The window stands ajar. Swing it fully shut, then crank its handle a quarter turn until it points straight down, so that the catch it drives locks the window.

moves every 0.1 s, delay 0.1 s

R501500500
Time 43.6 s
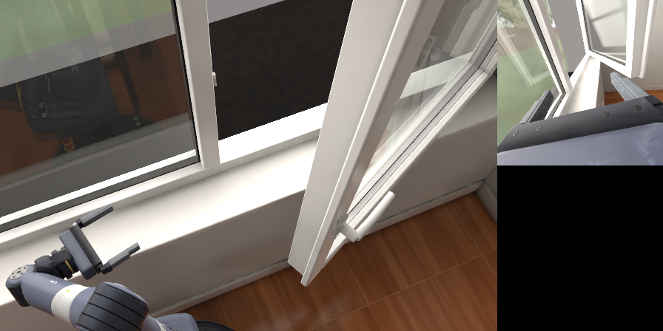C562 R425786363580506560560493420110e437728301

R505505505500500502500
R513513513499501505496
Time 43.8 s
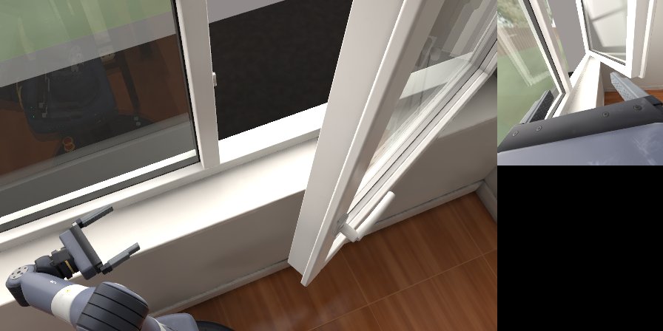C562 R426786363580507560560494420110e437728301

R521520520499501508500
R528525523498501511500
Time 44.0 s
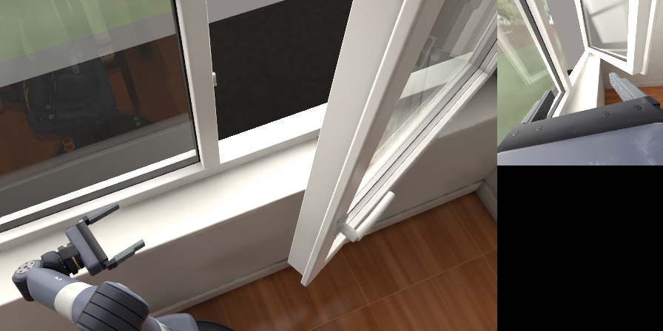C562 R429790367580511559559496420106e438728301

R533529524498501513500
R537530525498501514496
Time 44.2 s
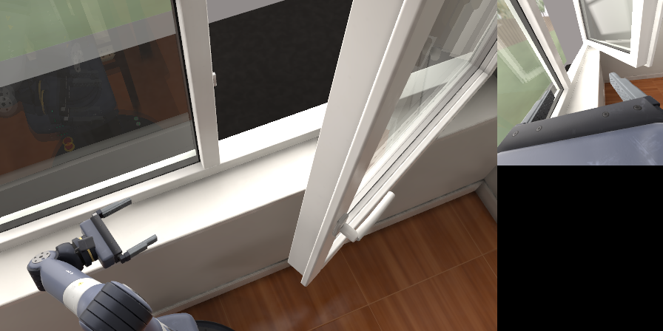C562 R436795372580519558559500419106e439728301

R540530523499501515500
R542529519499501516497
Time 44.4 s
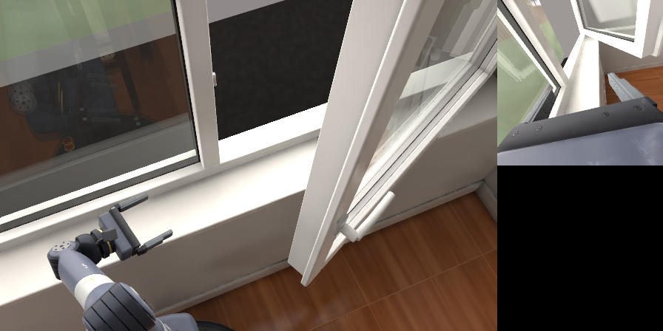C562 R444802377578528556558505418102e440728300

R542527515499500516500
R541525511500499515500
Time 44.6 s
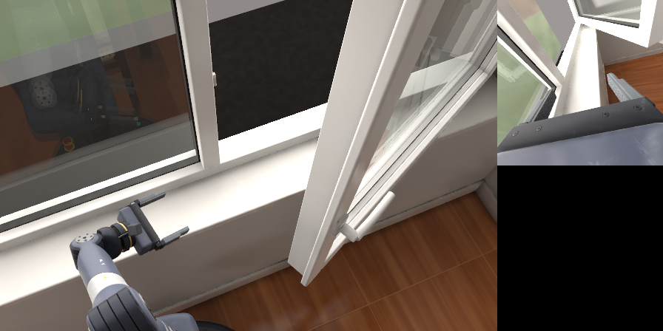C562 R453809381574537555556511418099e442728298

R539522507501499515500
R537519503502499514496
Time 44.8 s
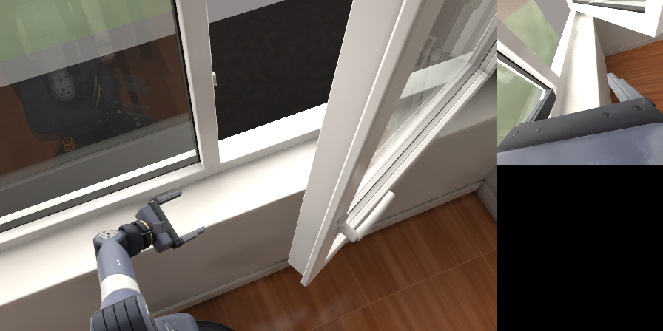C562 R462814383570545556554518418099e443728295

R536516499502499513500
R533514497502498513500
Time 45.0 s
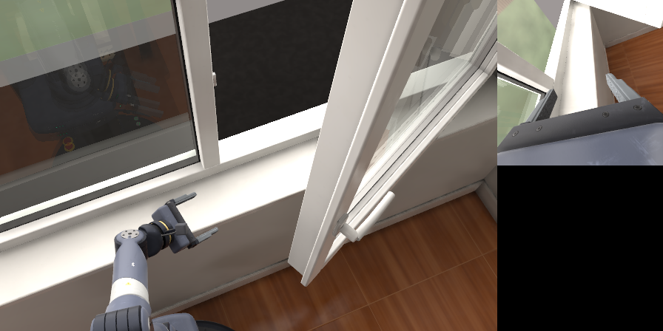C562 R470818383564551557553525419095e442728292

R529511494503498512500
R527508491504498511495
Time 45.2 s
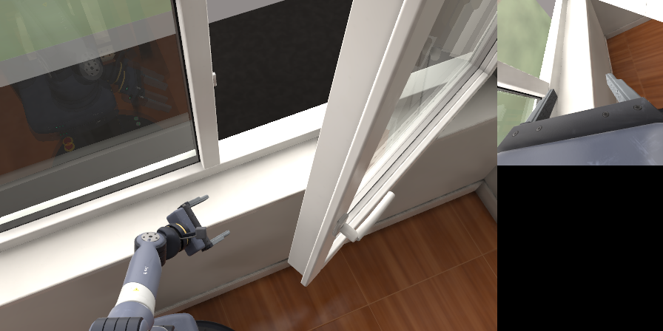C562 R476821382558556559551531420095e441729288

R525505488504497511500
R522503487504497511500
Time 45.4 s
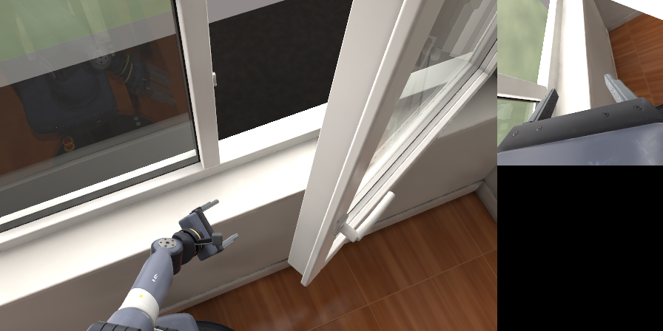C562 R482823380552559561549538422090e438729286

R519501486505497510500
R517499485505497509496
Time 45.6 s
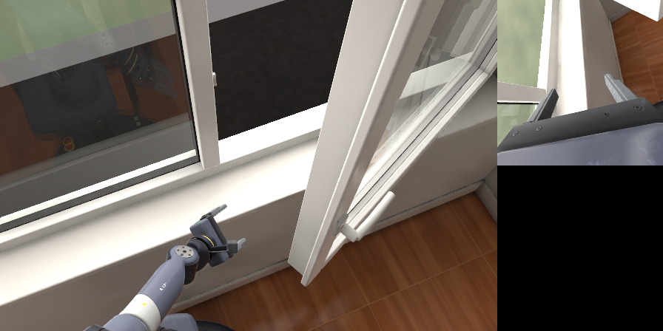C562 R486823377546561565548545424090e434730283

R515496483505497508500
R512494483505497508500
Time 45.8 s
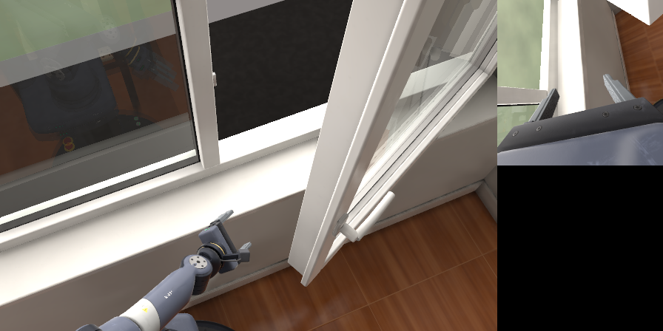C562 R489823373540561569546551428086e430730283

R511492482506498508500
R510489481507498507495
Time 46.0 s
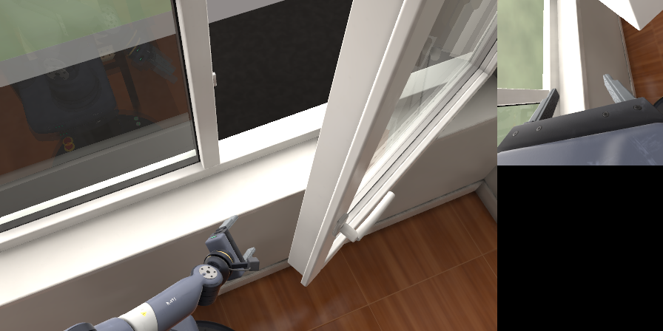C562 R491822369534560572544557431086e425731284

R509486480507497507500
R509483480507497507500
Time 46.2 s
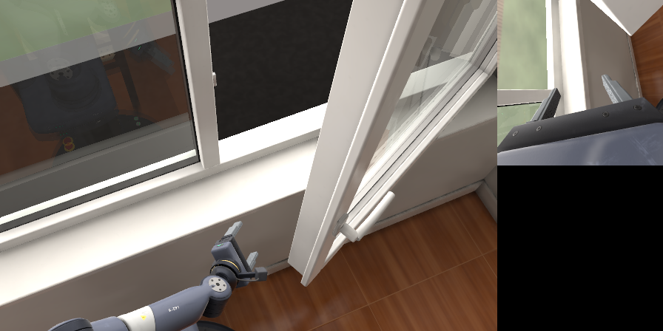C562 R493819365530558576542563435081e421731286

R509480479507498507500
R509477478507498507495
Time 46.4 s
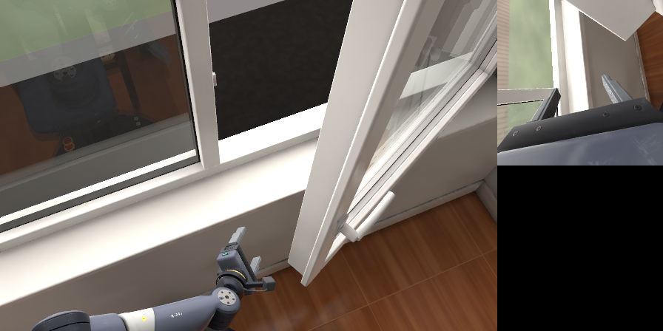C562 R495815360525555580540569440081e418731290

R510474476508498508500
R512470474509498508497
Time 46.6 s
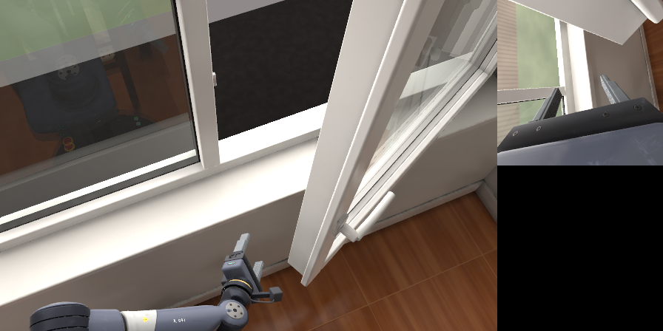C562 R497809355521551583536575444076e416732294

R514465472509499508500
R516462471509499507500
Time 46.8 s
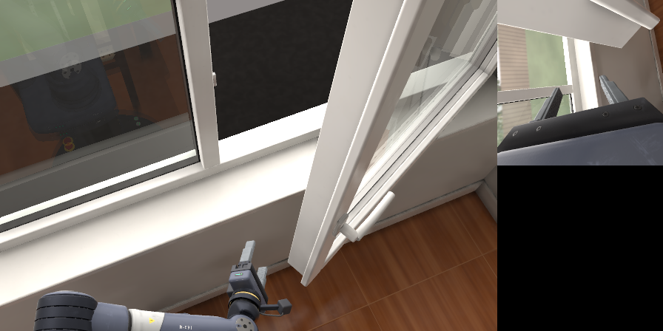C562 R500800347517545588531582452073e418731301

R518460471509499507500
R520459472509499507497
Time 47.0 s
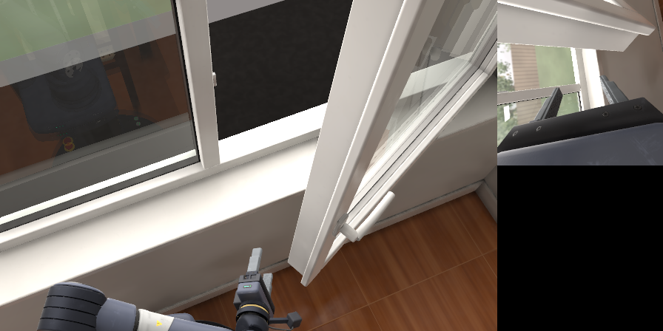C562 R503793342515541590528585456073e420730302

R522459473509499506500
R523459474508500506500
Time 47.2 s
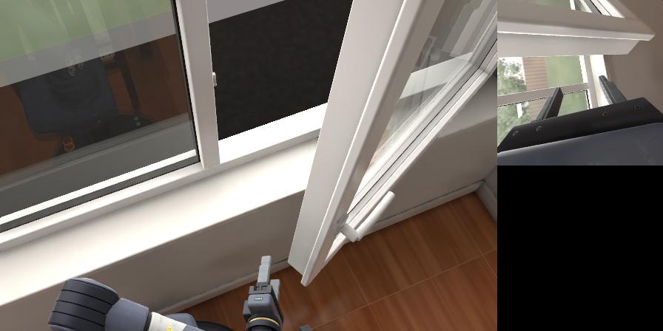C562 R507784336513536592524589462070e424729304

R526459475508499506500
R528460476508499505500
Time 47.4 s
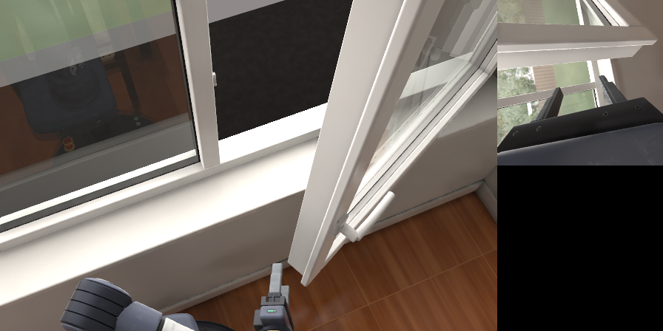C562 R512776330511531594520592467070e430729303

R532461479508498505500
R534461482508498505500
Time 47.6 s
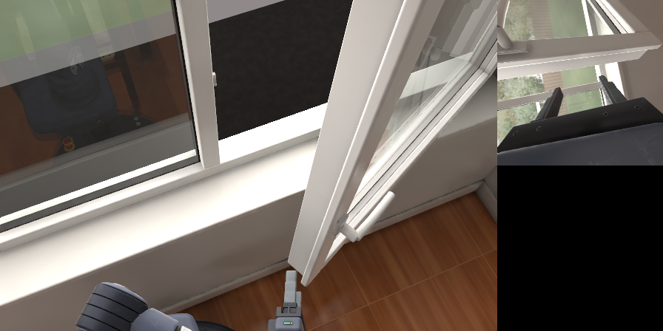C562 R518767324509526596517595473070e437728301

R537463487508498505500
R540464491508497505500
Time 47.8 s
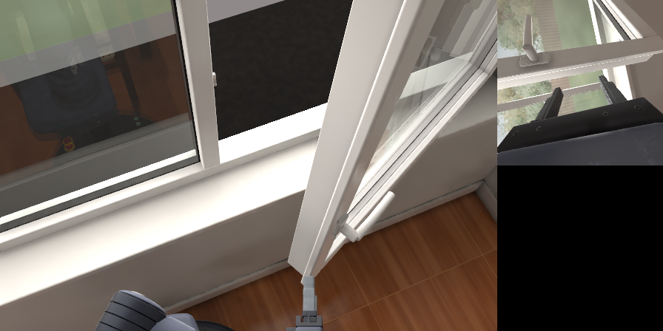C562 R526759320507521597513597478070e445728298

R542466497509496506500
R542468503509495506500
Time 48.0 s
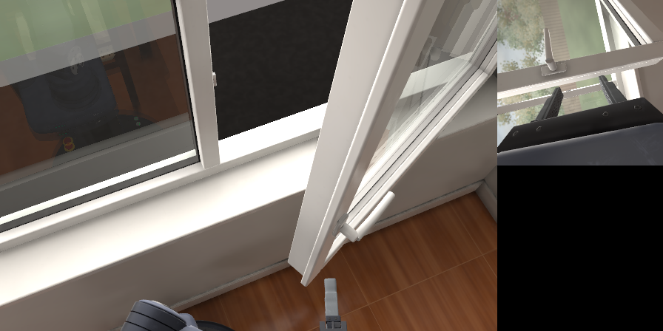C562 R534751318503516599510598484070e454729294

R539472508509495505500
R534477512508496505500
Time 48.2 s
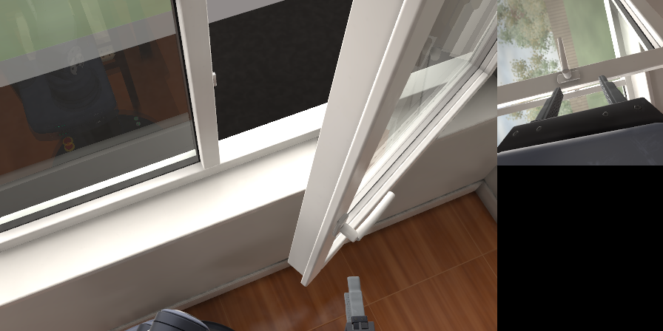C562 R543745318499510599506599490070e463731291

R528482514507496505500
R521487514506496504500
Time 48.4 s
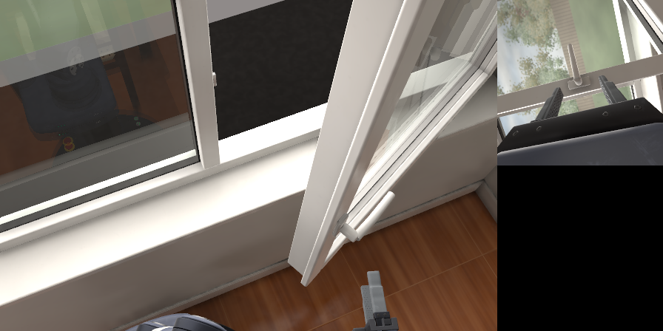C562 R550740320495505600503600495070e471734289

R513492511504498502500
R505496506
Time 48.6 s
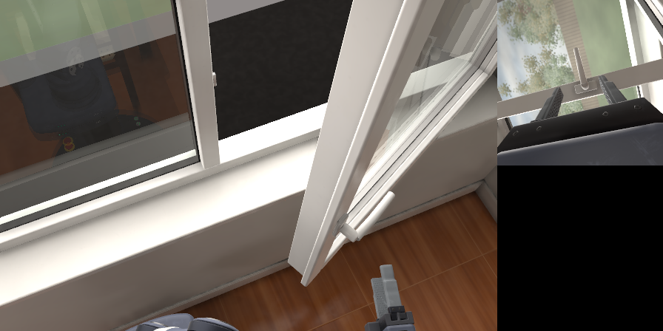C562 R555738322492501600500600499070e477736288

R500498503501500500500
hold
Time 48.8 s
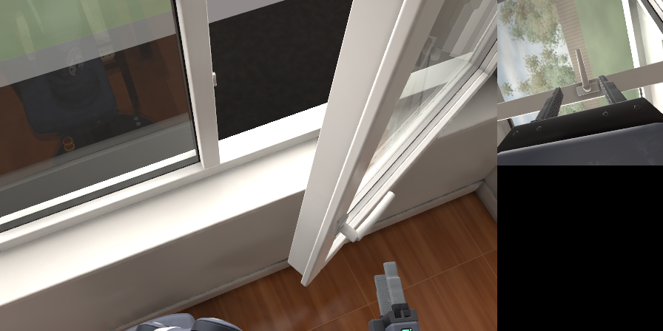C562 R555738323492500600500600500070e479737288

hold
R499500501
hold
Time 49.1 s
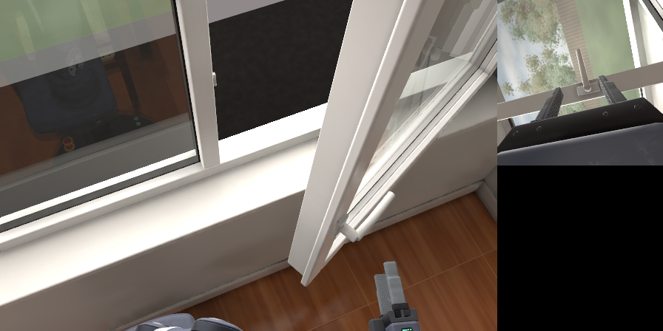C562 R555738323492500600500600500070e479737288

hold
R498499502
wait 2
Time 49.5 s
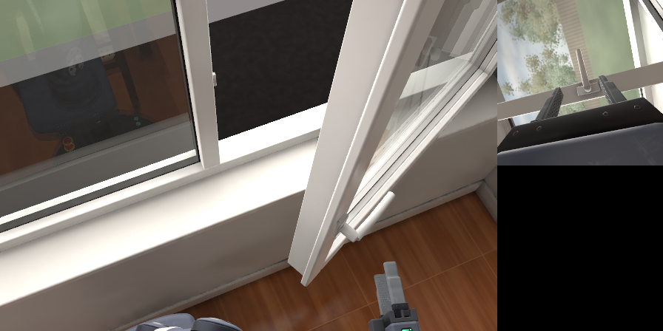C562 R555738323492500600500600500070e479737289

hold
R501501510500499500497
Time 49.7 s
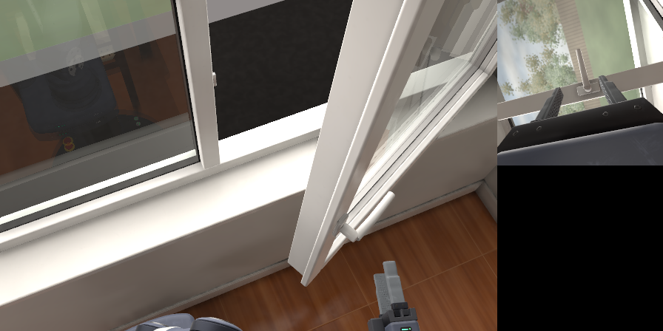C562 R555737323492500600500600500070e479737289

R504501521500499500492
R505501530500498500500
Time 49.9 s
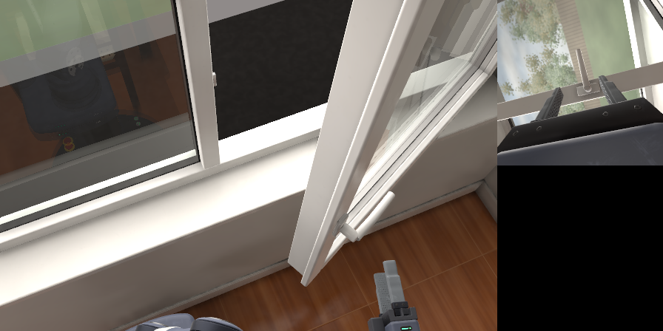C562 R555738324492500600500600500070e479737289

R505501534500497500494
R505502538500497500500
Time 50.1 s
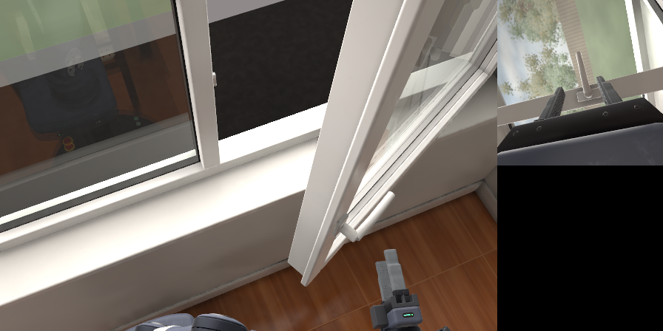C562 R557738331490500600500600500062e480737291

R505502541500497500494
R503502539500497500500
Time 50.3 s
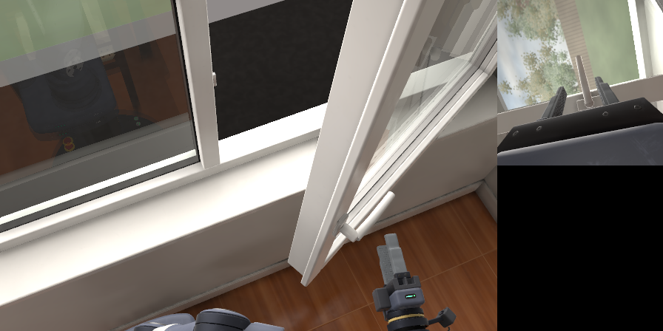C562 R559738339488500599500600500056e482738293

R501501537500496500494
R499501532500496500500
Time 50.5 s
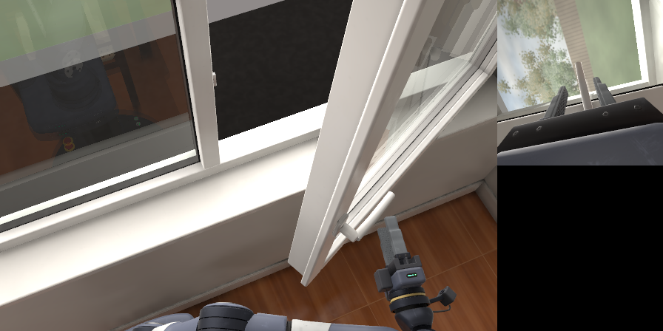C562 R560739347485500599500600500050e484739296

R498501527500497500496
R496500520500498500500
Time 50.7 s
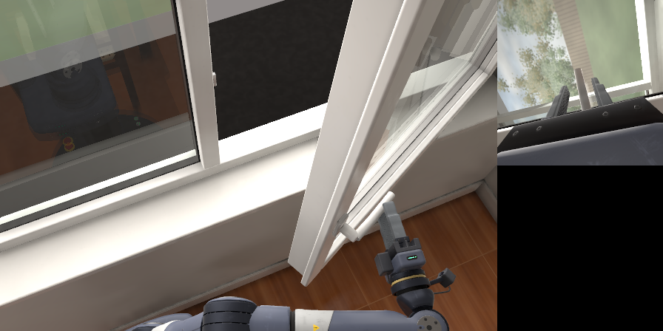C562 R560739356481500598500600500040e486740300

R496500515500498500500
R497499508
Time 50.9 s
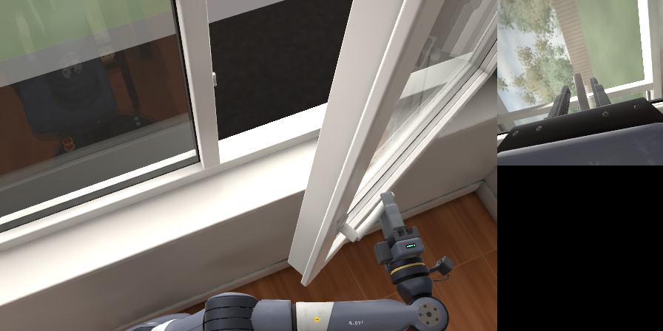C562 R559739359480500598500600500040e487740301

hold
hold
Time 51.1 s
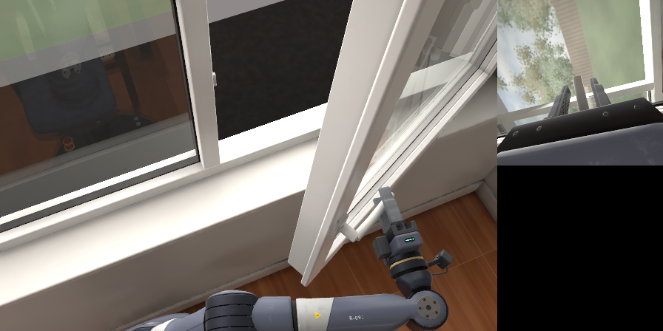C562 R559739361479500598500600500040e487741301

R499500500500500500460
hold
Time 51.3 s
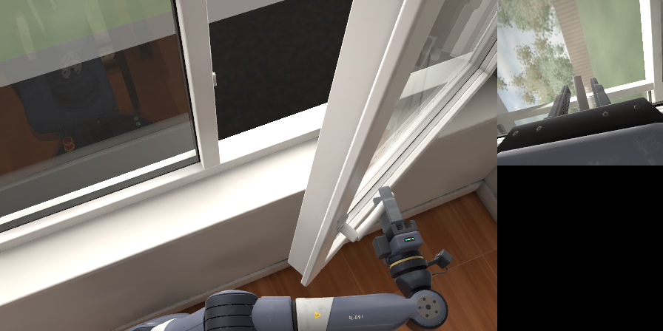C562 R559739361479500598500600500040e487741301

hold
hold
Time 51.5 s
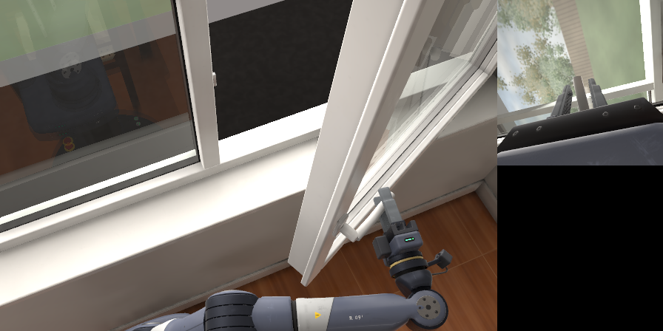C562 R559739361479500598500600500029e487741301

hold
hold
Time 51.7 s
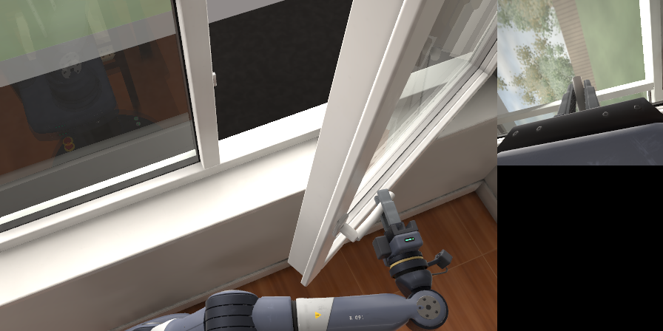C562 R559740361479500598499600500017e487741301

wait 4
R499498500
hold
hold
R493498504501501499500
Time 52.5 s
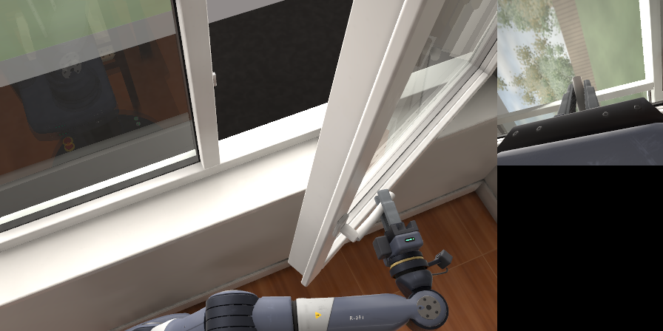C562 R559740361479500598499600499017e487741301

R487498510501502499500
R480498516500503499500
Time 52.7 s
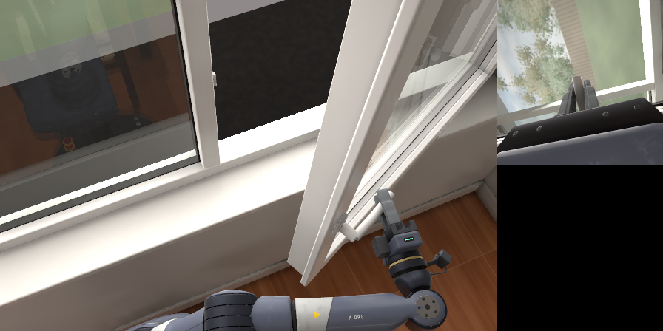C562 R558740363480500598499600500017e484739302

R476498520500504499500
R472497525500505499500
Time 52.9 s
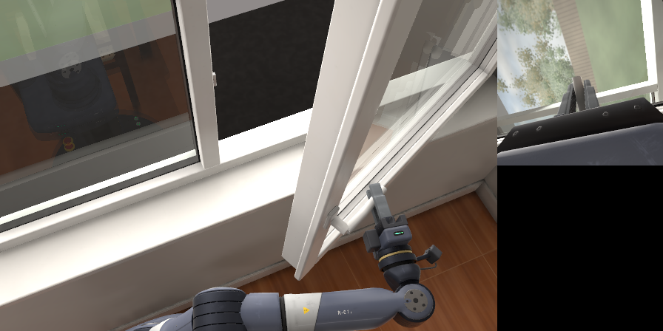C562 R554740366483500599499600500017e481738302

R469497528500505499500
R466497532500506499500
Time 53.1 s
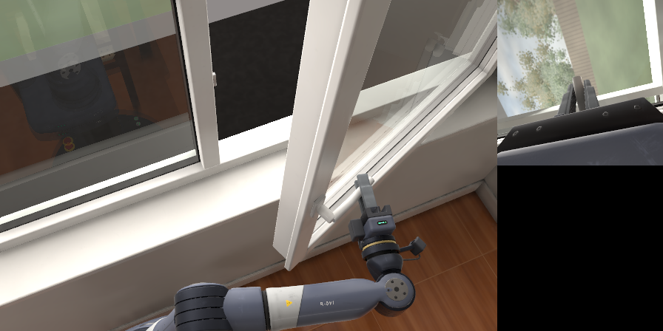C562 R547740373489500599499600500017e470733304

R465497535501506499500
R465497537501506499500
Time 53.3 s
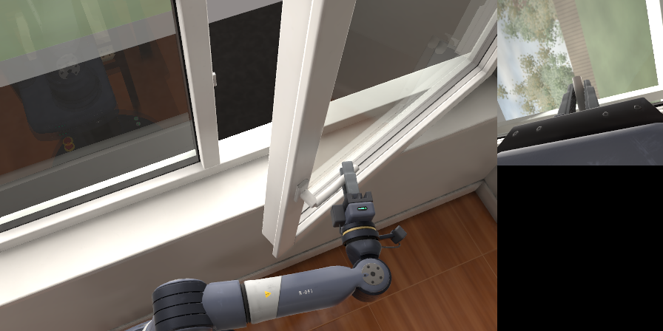C562 R541740379493501600499600499017e465732304

R466496538501506499500
R467496538501506499500
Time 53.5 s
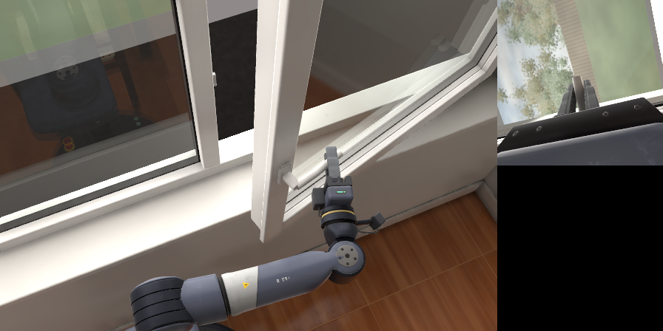C562 R534740388499501600499600499017e457730304

R469496538501506500500
R470496538501505500500
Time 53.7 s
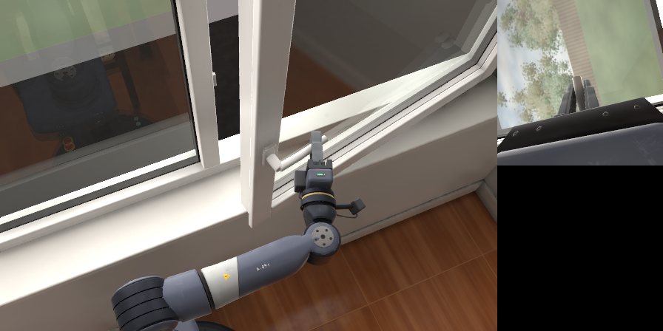C562 R528740397505501600499600499017e450729304

R472496537501505500500
R474496535501505500500
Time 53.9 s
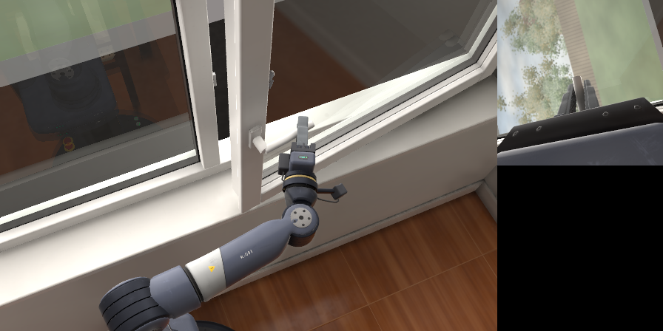C562 R522740406510501600499600499017e446728303

R477496531501504500500
R481495526501503499500
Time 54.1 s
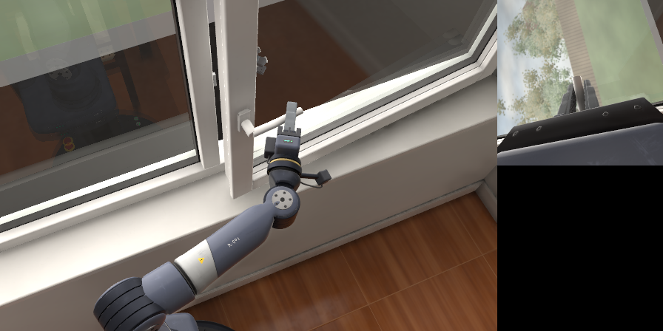C562 R517740414515501599499600499017e444728302

R484495522501503499500
R486495517501502500500
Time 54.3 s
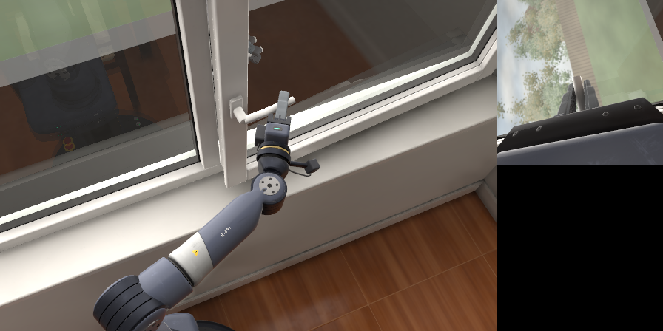C562 R513740421518501598500600499017e444728303

R489495513501501500500
R491495508501500500500
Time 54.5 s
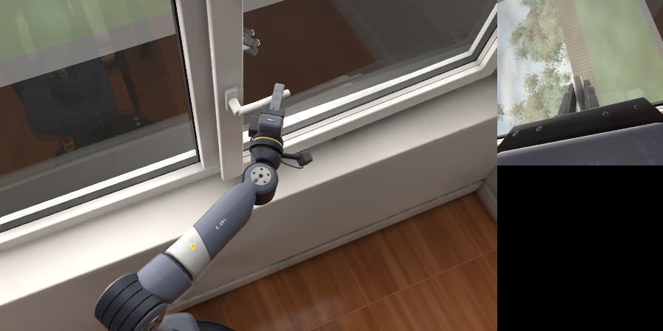C562 R511740425521501598500600499017e444728304

R492495505501500500500
R493495504
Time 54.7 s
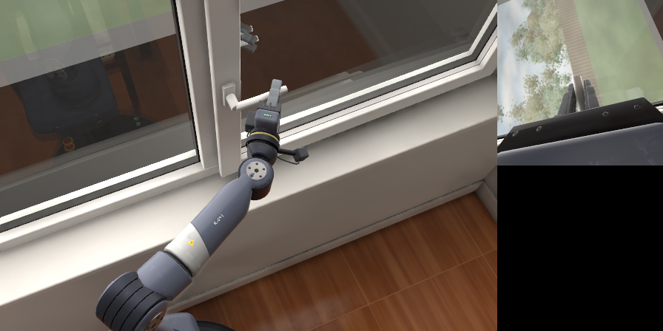C562 R510740427522501598500600499017e444728304

R493495505
R492495505501499500500
